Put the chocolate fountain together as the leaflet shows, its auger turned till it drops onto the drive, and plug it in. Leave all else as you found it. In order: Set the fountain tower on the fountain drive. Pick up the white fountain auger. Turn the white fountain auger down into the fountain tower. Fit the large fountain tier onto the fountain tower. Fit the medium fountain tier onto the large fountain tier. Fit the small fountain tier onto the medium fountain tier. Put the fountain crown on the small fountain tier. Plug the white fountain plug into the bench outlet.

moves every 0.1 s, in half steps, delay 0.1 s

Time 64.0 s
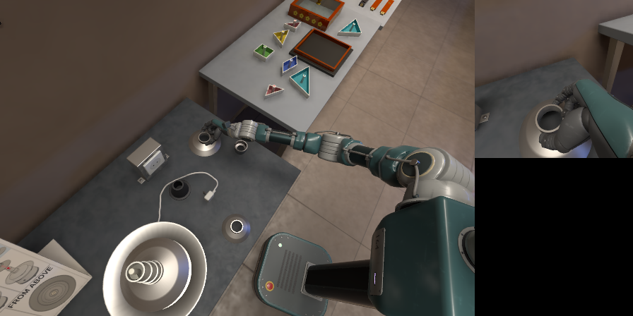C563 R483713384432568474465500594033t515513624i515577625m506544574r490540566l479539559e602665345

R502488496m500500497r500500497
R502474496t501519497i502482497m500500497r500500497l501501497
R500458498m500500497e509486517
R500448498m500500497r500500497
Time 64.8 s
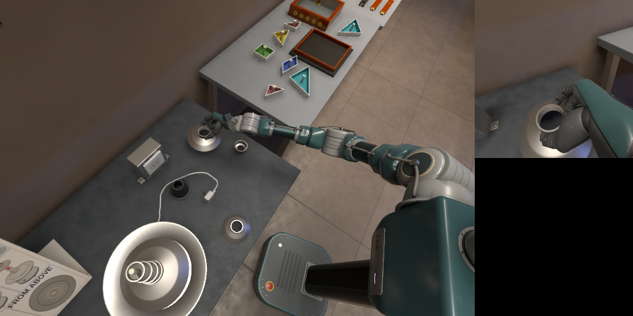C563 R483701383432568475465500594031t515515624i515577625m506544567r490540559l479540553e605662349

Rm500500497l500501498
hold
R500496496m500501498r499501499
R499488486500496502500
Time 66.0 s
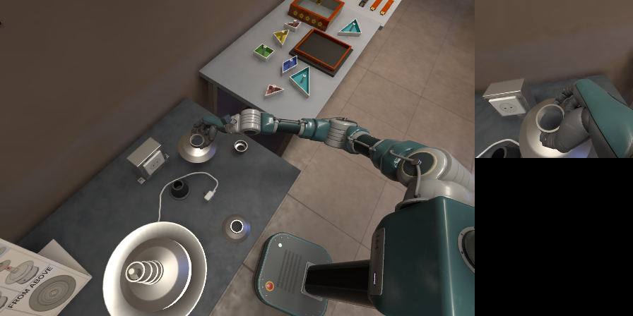C563 R478680357441568457441499581031t515515624i515577625m506545563r490543556l478542550e606656355

R483428415500472500500
R483428413500472500500
R483428415500474500500
R483430413500474500500
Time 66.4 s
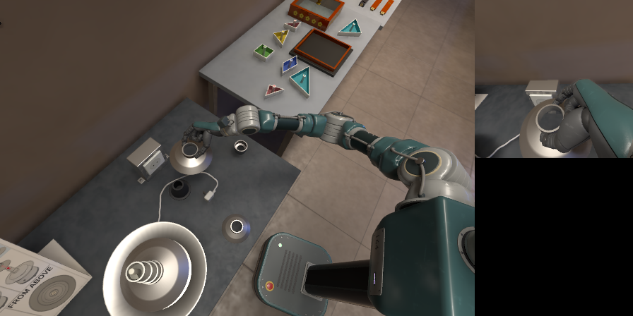C563 R475663337452569446425499566031t515515624i515577625m506545563r490543556l478542550e597651357

R483428413500474500500
R483428413500472500500
R481428415500472500500
R481430415498474500500
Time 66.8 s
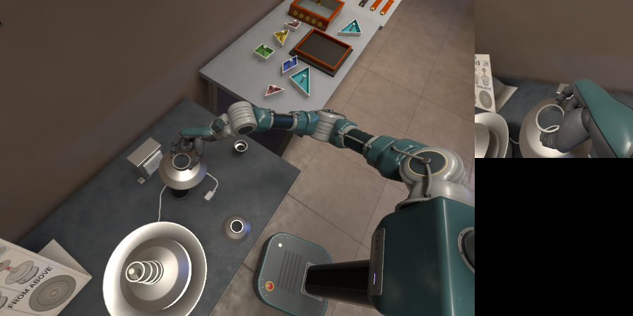C563 R472650321462569438415499552031t515515624i515577625m506545563r490543556l478542550e589649357

R483428413498474500500
R483430413500474500500
R483428413500474500500e431464482
R481428413500474500500
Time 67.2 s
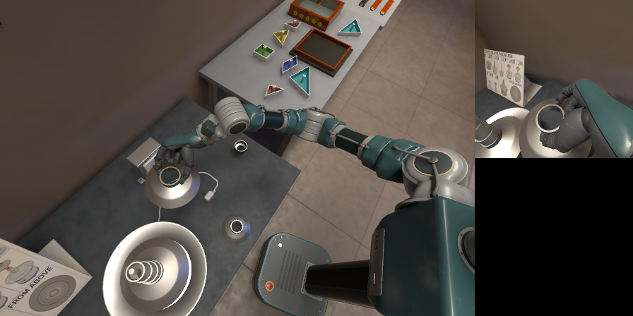C563 R468636302475569432406500535031t515515624i515577625m506545563r490543556l478542550e575644353

R481428413500474500500
R481432411500474500500
R482434409500476500500
R480446405500478500500
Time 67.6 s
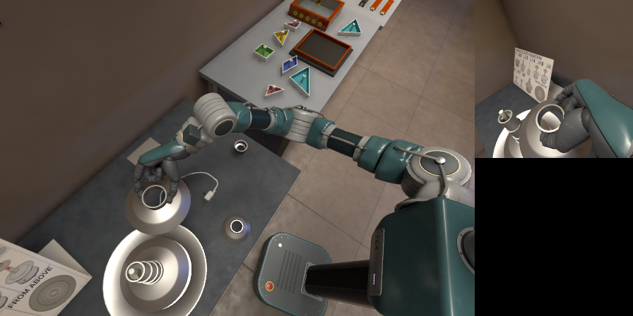C563 R465621284488569428401500516031t515515624i515577625m506545563r490543556l478542550e559635347

R478464396500480500500t503518497
R475484392500484500500
R473500392500490502500
R476520404500494502500
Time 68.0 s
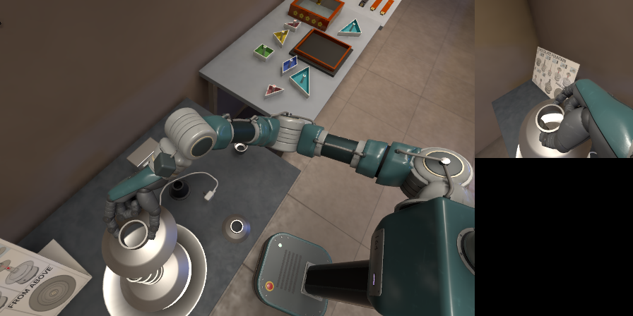C563 R460615262499569428400500502031t516514624i515577625m506545563r490543556l478542550e546629335

R483540425500494500500
R491552453
R497556480
R500554496
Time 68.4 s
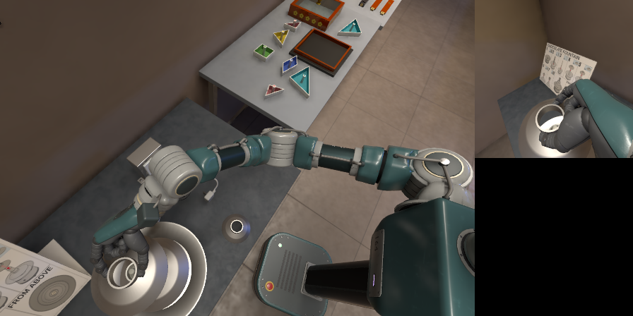C563 R456624248501569428400500499031t516514624i515577625m506545563r490543556l478542550e541631324

R502546500e514522505
R504530498
R502512498
hold
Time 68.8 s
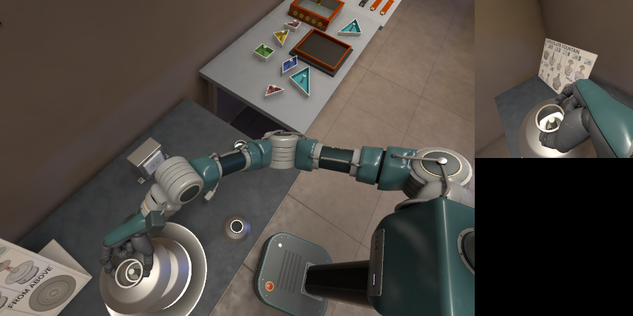C563 R456632248501569427400500499031t516514624i515577625m506545563r490543556l478542550e544636325

hold
R502498498
R504504500502500502500
R506512502504500502500
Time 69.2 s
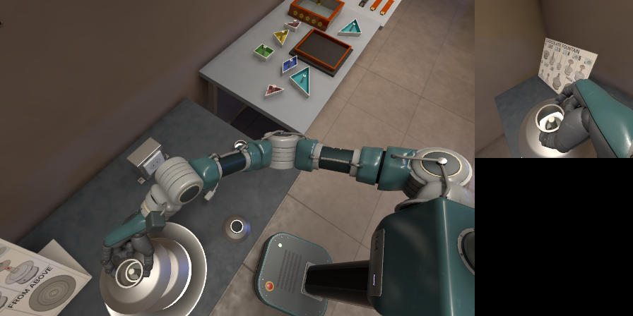C563 R456633248501569428400500499031t516514624i515577625m506545563r490543556l478542550e544636325

R504520500t501518497i502482497
R502522498
R502534498
R502544498
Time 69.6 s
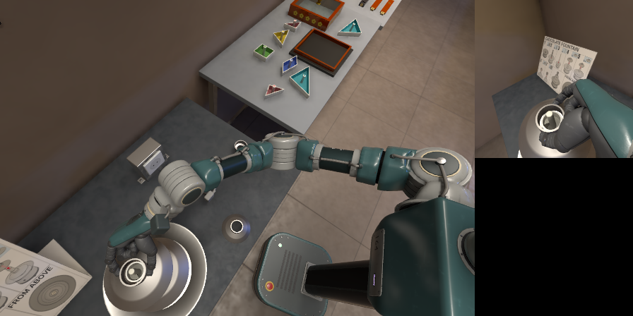C563 R457637249500570429400499499031t515515624i515577625m506545563r490543556l478542550e545638325

R502550498
R502552498
R502554498
R502552498
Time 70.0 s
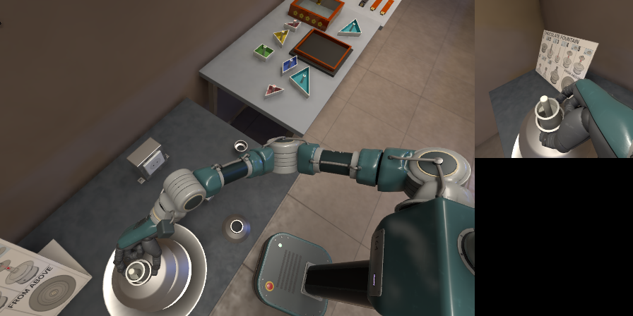C563 R457648249500570429400499499031t515515624i515577625m506545563r490543556l478542550e548644325

R502546498
R502540498
R502528498
R502518498
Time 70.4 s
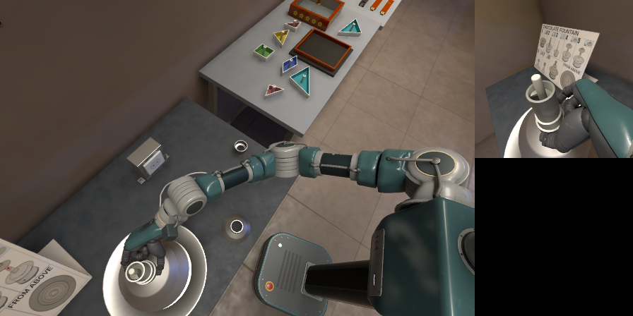C563 R457658249500570429400499499031t515515624i515577625m506545563r490543556l478542550e551648324

R500508498
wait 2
R502502498t500509499i501490499
R502502500t499500500i500500501
R502502502t500499500i500501500
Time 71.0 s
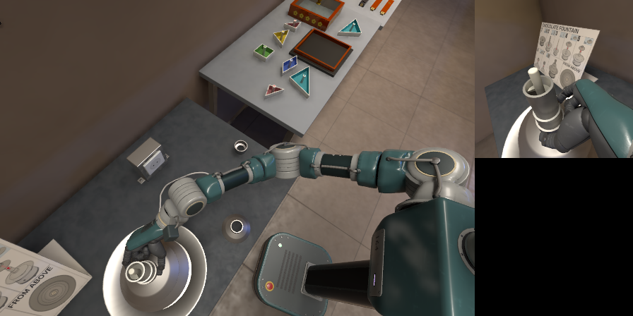C563 R457660249500570428400499499032t516514624i516577626m506545563r490543556l478542550e552649323

R502500504t500498500i500501500
Rt500498500i500502499
Rt499498500i500502500
Rt499493500i500508500m500499504r500498504l500498503
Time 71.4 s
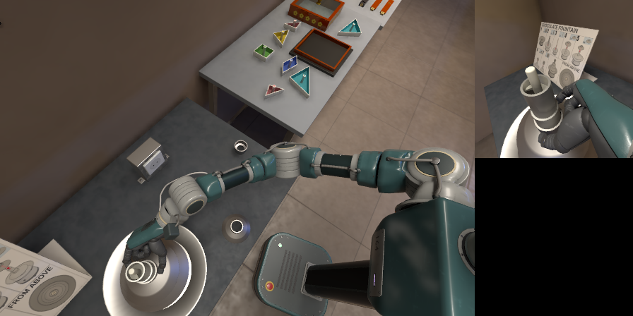C563 R457660250500570429400499499035t516512624i516579626m506545563r490543556l478542550e552649324

Rt499492500i499510500m500499506r500499504l500499503
Rr500498507l501498506
Rm500500506l501499503
R502498502t500499500i500501500m500500506r500500504l501498503
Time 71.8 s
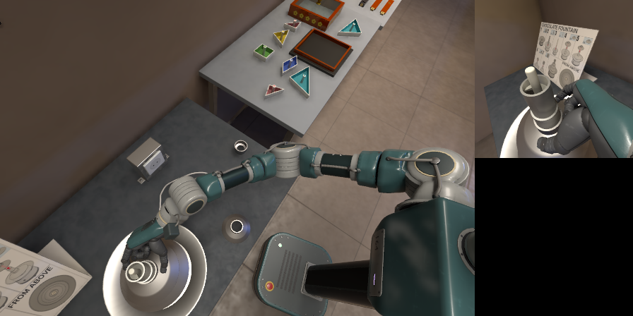C563 R457660250500570429400499499046t515505624i515589626m506544568r490541560l478541554e552649324

R501488522r500500502l501499503
R505480544r500500502
R518478561500504500500m500500501l500500502e521490547
R538488566502508500500r500500502
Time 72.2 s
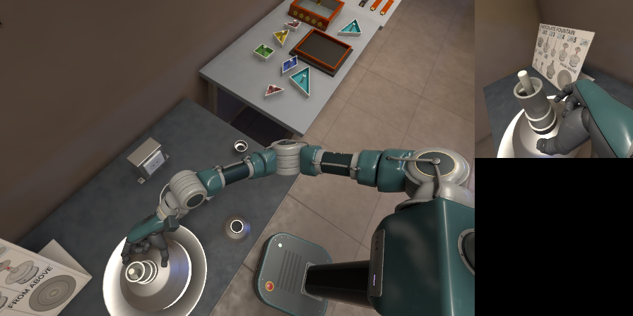C563 R457658255500570429400499499048t515504624i515590626m506544574r490541564l479539558e553648327

R566506560502514500500l500500501
R587526547502518500500
R596536540502520498500r500499500
R594540540502518498500
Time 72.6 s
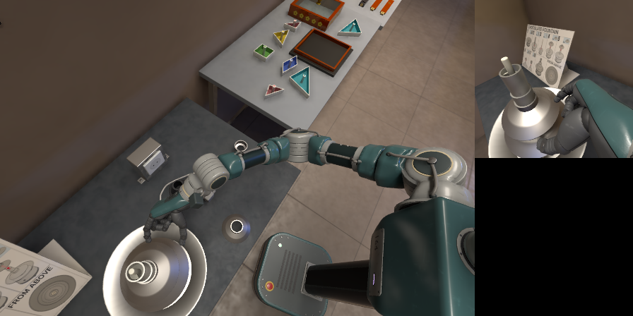C563 R469659268493571430400499509048t515504624i515590626m506544574r490541566l479539559e566652340

R590548540502516498500
R586556539502514498500
R582562537502510498500
R578566537502508500500
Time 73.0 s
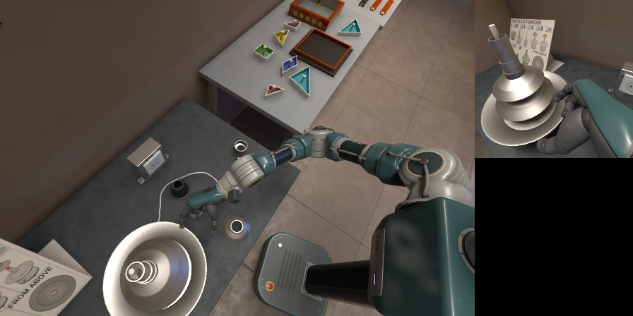C563 R490670279484572432403500523048t515504624i515590626m506544574r490540566l479539559e593659349

R576570535502508500500
R574572535502506498500
R572574534500506498500
R570572534500506500500
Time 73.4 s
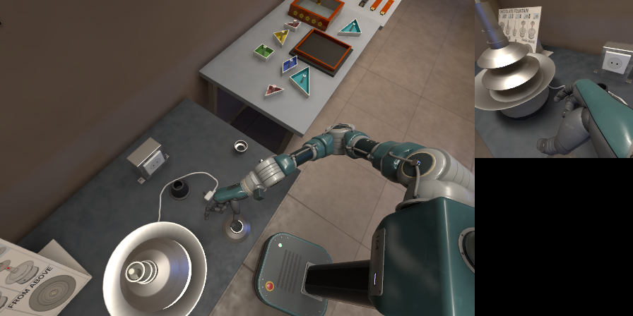C563 R506685287481573434404500528048t515504624i515590626m506544574r490540566l479539559e614659353

R568568532502506500500
R560560528502506500500
R545546521
R529530514500502500500
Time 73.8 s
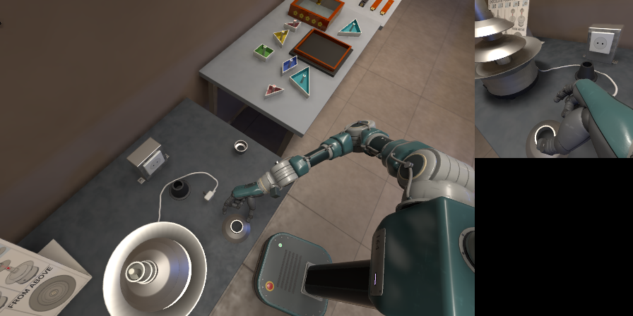C563 R518698294478573435405500532048t515504624i515590626m506544574r490540566l479539559e626657353

R514514505
hold
hold
hold
R495516482
